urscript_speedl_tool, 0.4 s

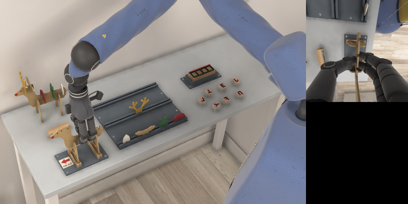R -169 1315 1159, 4 100 -9, 53 -10 -84, 0, tips 0 -11 176, 15 9 177, -15 9 178. Camera 1416, 4 70 71, 100 -5 0

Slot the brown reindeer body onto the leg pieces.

speedl(in_tool([0.000, -0.002, 0.011, 0.00, 0.00, 0.00]), a=5)
rq_move(255)
set_thumb([0.000, 0.000, 0.000])
set_index([0.000, 0.000, 0.000])
set_middle([0.000, 0.000, 0.000])
